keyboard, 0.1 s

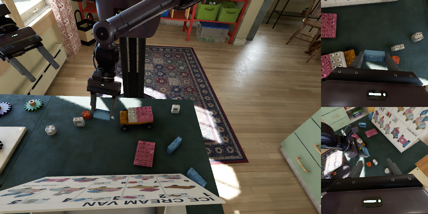R -325 325 432, 64 70 -31, -44 0 -90, 70. L -172 492 432, -8 87 -49, -99 0 16, 62. Base. Camera 553, 7 72 69, 99 -10 0

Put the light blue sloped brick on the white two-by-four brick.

L> d4 r4 e4 x10
